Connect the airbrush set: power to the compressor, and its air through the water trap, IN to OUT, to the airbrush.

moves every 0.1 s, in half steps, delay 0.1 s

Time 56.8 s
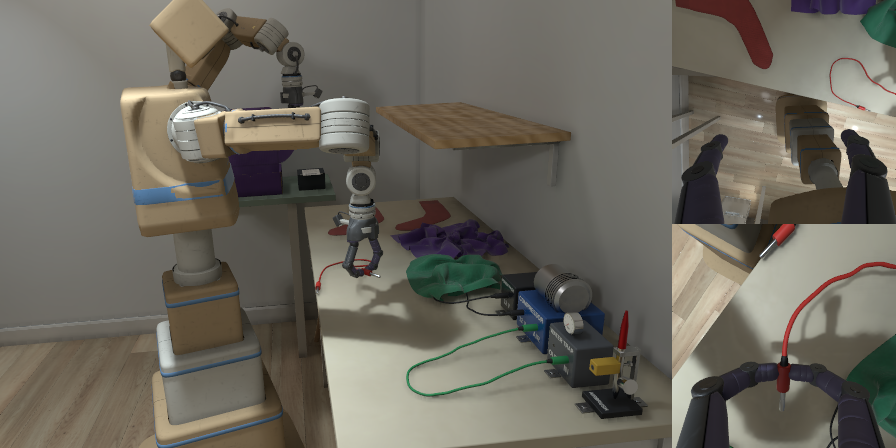C519 R512628529500600500567500574006t500488628i500511629e500534483 L469561642500600500535500406126t500575646i500426647e421482671

R497496378500470500500
R497496375500470500500
R495496374499470502500
R497496375497470500500
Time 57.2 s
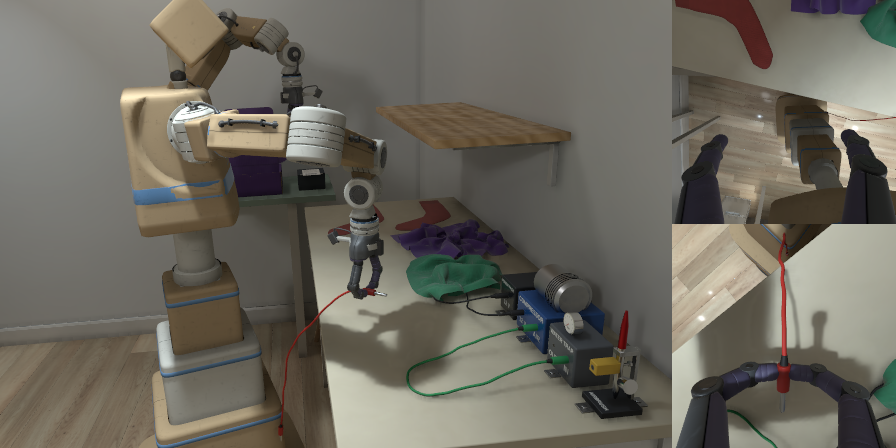C519 R512627502500600501550499587006t500488628i500511629e486535462 L469561641500600500535500406126t500575646i500426647e422482671

R498498376498468499500
R498498376498468499500
R497496375498468499500
R496496379498470499500
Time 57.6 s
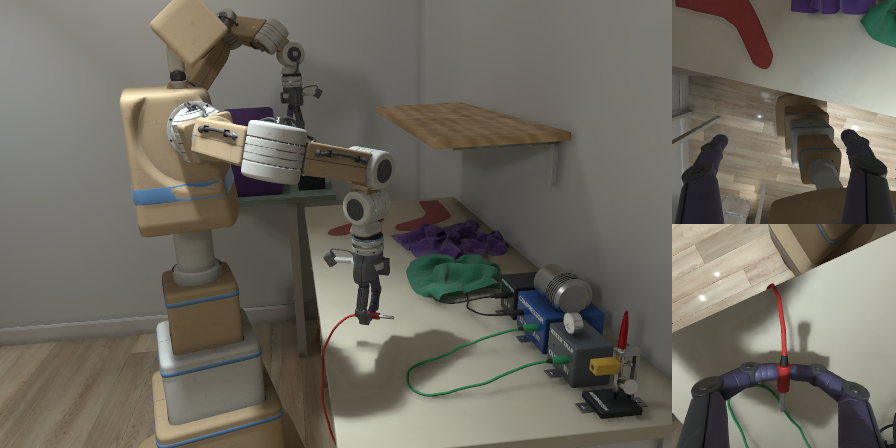C519 R512628476500600501529499596006t500488628i500511629e471537448 L469561641500600500535500406126t500575646i500426647e422482672

R498496390497472500500
R498496403497476500500
R499496424498480499500
R498496446498486499500
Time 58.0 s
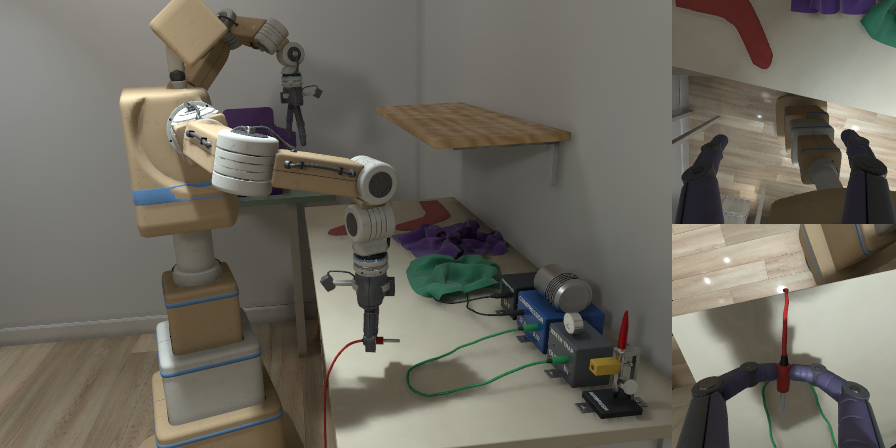C519 R511628455500600501512499599006t500488628i500511629e463539444 L469561641500600500535500406126t500575646i500426647e422482672

R497496470497492500500
hold
hold
hold
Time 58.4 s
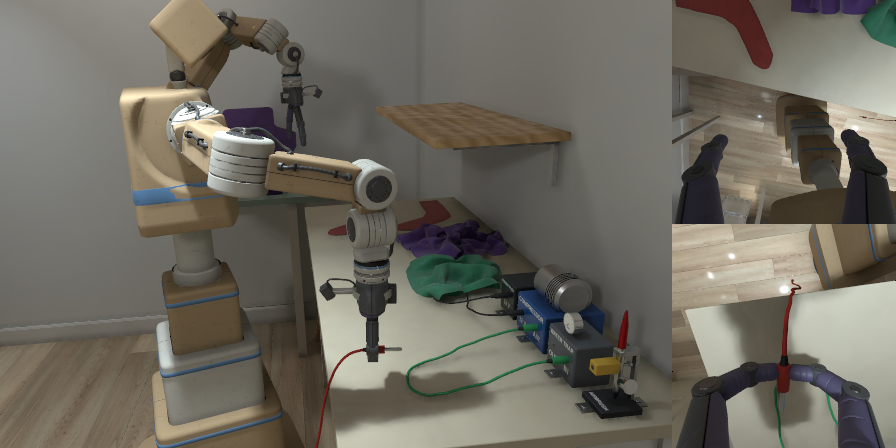C519 R511628451499600500508500600006t500488628i500511629e463539444 L469561642500600500535500406126t500575646i500426647e422482672

hold
hold
R499496504
hold
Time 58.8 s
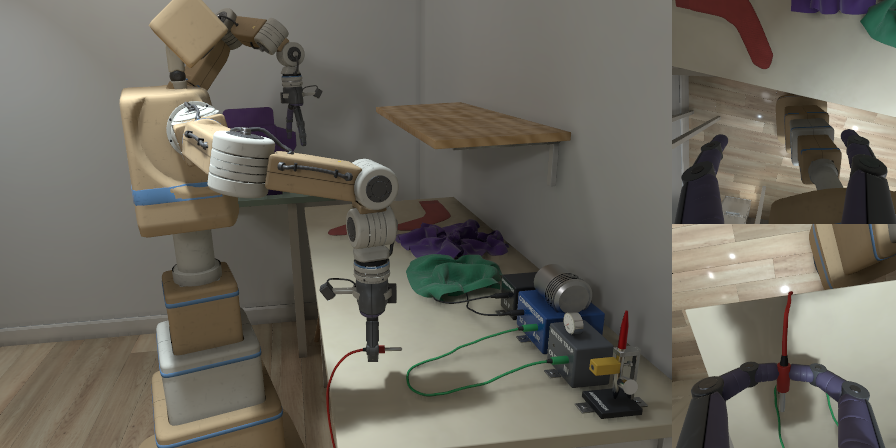C519 R511628451499600500508500600006t500488628i500511629e463539444 L469561641500600500535500406126t500575646i500426647e422482672

R499496504
hold
hold
hold
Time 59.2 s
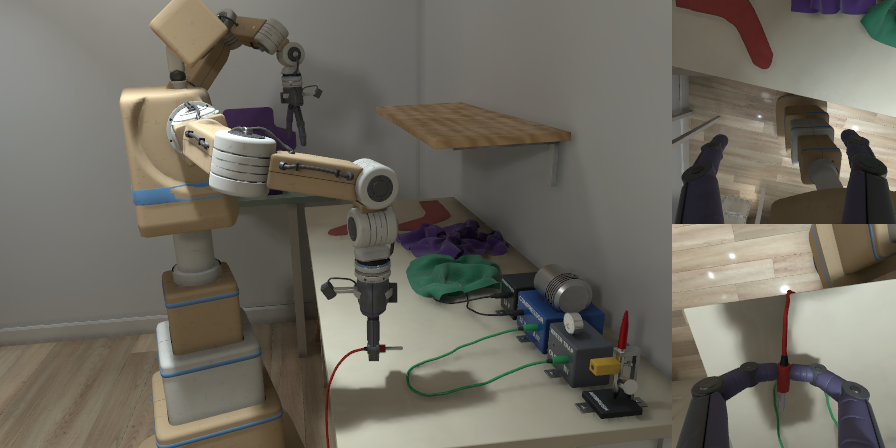C519 R512628451499600500508500600006t500488628i500511629e463539444 L469561641500600500535500406126t500575646i500426647e422482672

B500499501
B503492504
B507481509
B511468514
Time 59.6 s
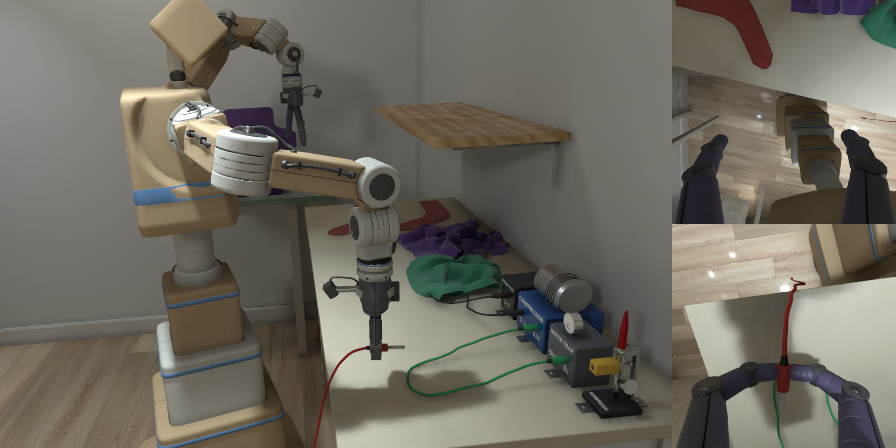C519 R515627450500600500507501600006t500488628i500511629e467539442 L470561640500600500536500407126t500575646i500426647e423482669

B515457519
B519448524
B522442527
B522441527
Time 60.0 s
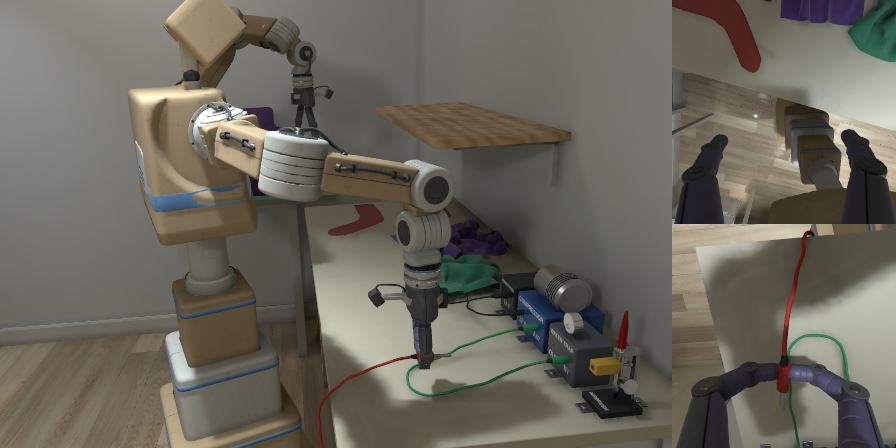C519 R538628441499600500500500600006t500488628i500511629e491539430 L481561627500600500542500409126t500575646i500426647e431482653

B521443526
B520446524
B517454521
B513465516
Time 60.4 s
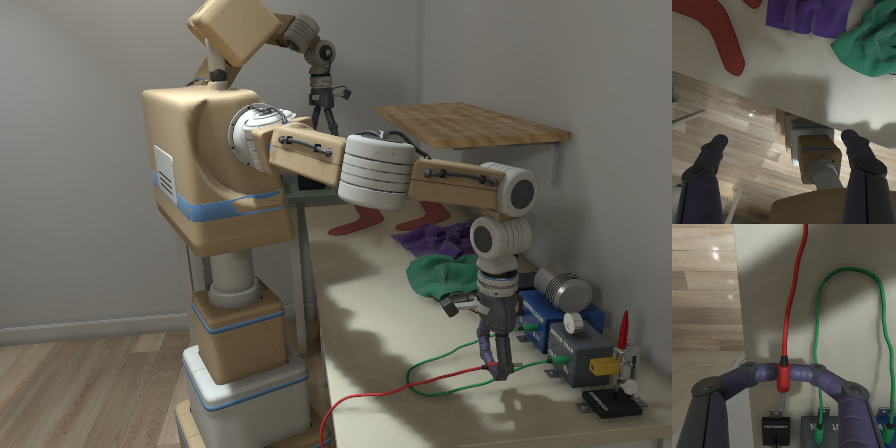C519 R563628432499600500493500600006t500488628i500511629e516539419 L493561614500600500548500412126t500575646i500426647e441482637

B508477510
R492492504 B503490504
hold
hold
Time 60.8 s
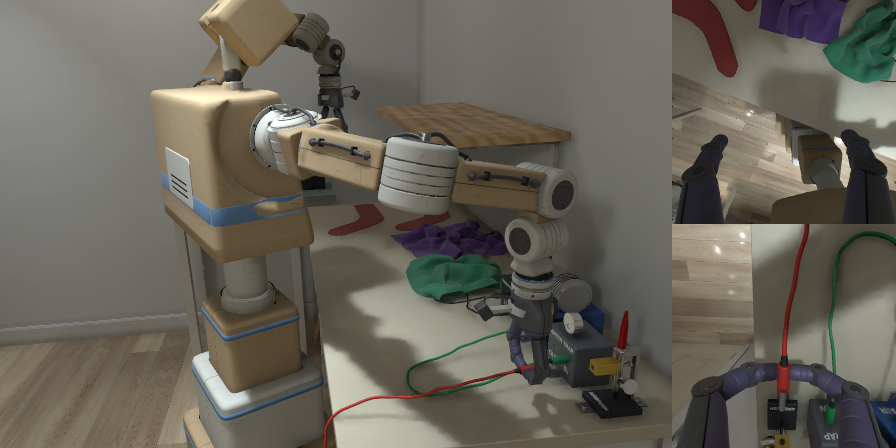C519 R569627431499600500491500600006t500488628i500511629e522539415 L496561611500600500550500413126t500575646i500426647e443482634

hold
hold
hold
hold
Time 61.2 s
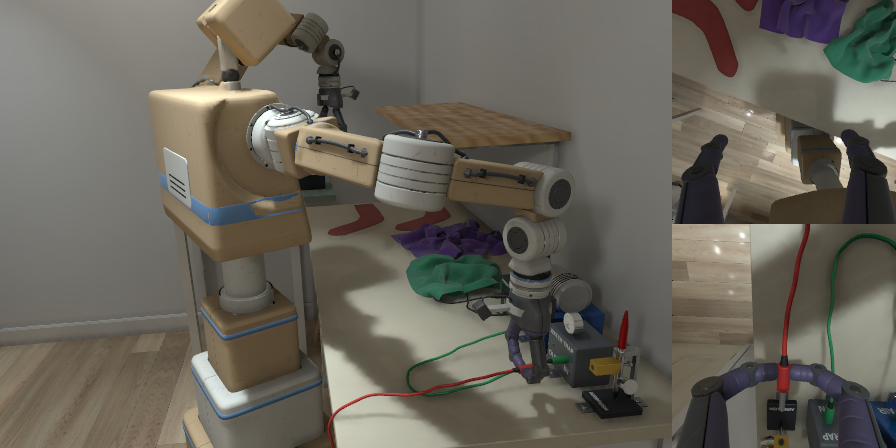C519 R570628431499600500492500600006t500488628i500511629e523539416 L496561611500600500550500413126t500575646i500426647e444482633

hold
hold
hold
hold
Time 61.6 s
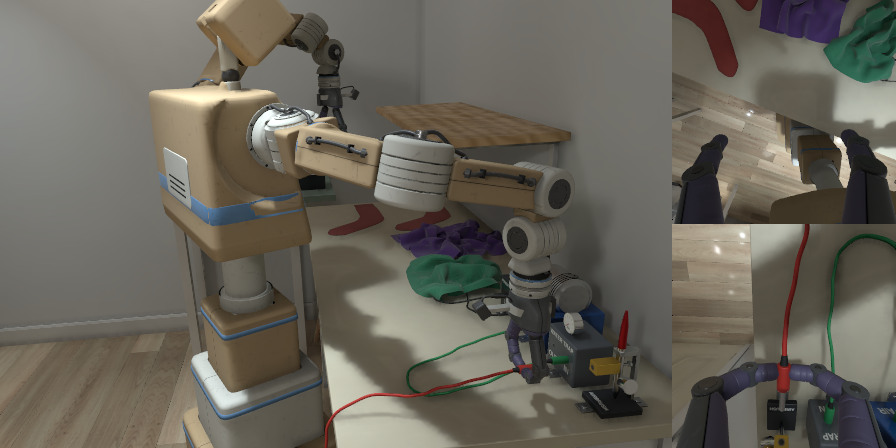C519 R569628431499600500492500600006t500488628i500511629e523539416 L496561611500600500550500413126t500575646i500426647e444482633

hold
R518500503
R536504505
R548506506501498498500
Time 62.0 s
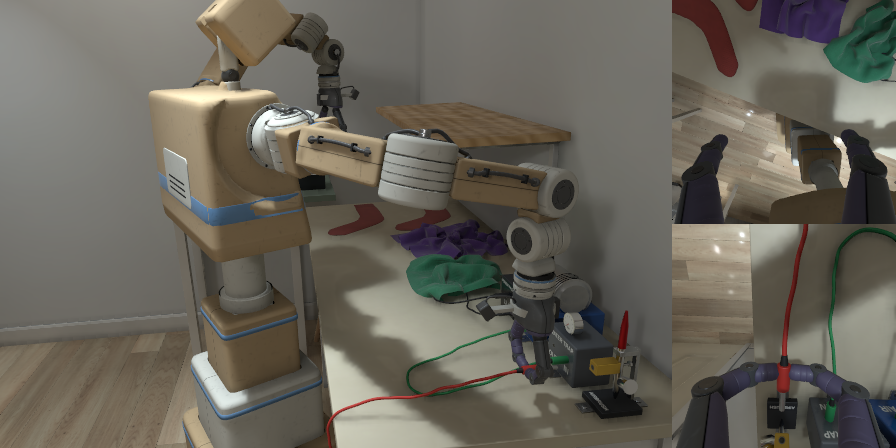C519 R573628431499600500492500600006t500488628i500511629e527539419 L496561611500600500550500413126t500575646i500426647e444482633

R548504506
R536500505
R522498504
R510496503
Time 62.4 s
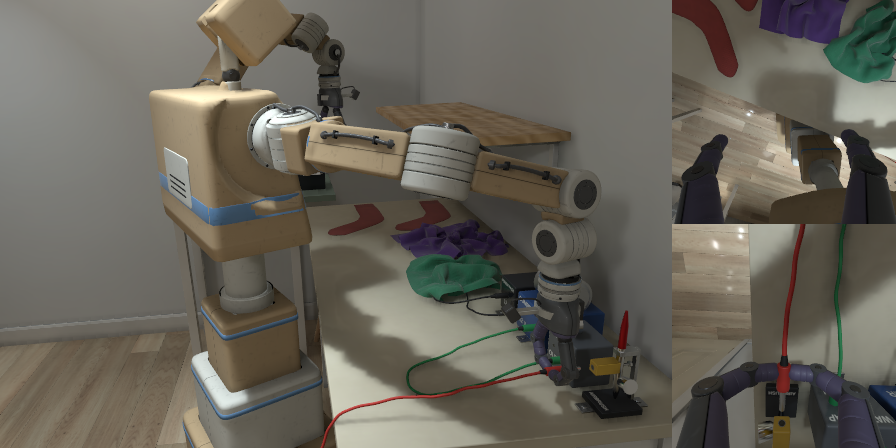C519 R582630432500600501491499600006t500488628i500511629e533538425 L496561611500600500550500413126t500575646i500426647e444482633

R503496500498500499500
R500496500
hold
hold
